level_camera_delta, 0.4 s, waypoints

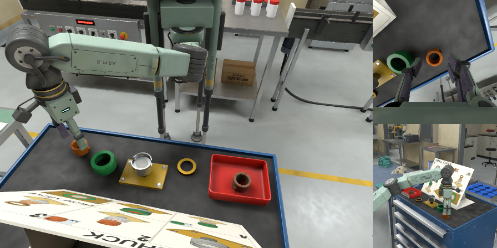R -284 448 387, 0 100 0, -73 0 68, 60. Base. Camera 504, 1 71 70, 100 -2 0

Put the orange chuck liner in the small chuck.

R500521499498500501493 B500500500
